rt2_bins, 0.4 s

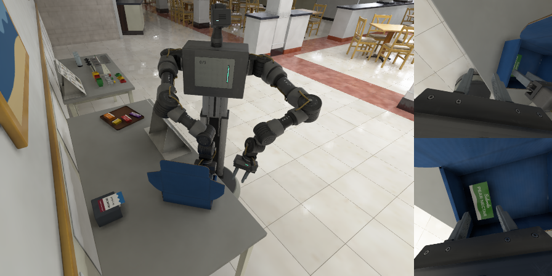R 530 7 863, 21 -1 -98, -7 -100 -1, 58. L 534 182 921, 19 -26 -95, -7 -96 26, 41. Base. Camera 1301 96 1764, -78 -8 -62, -12 99 3

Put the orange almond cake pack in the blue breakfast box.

0 113 72 173 130 122 116 120 128 128 128 128 128 128 160 128 128 128
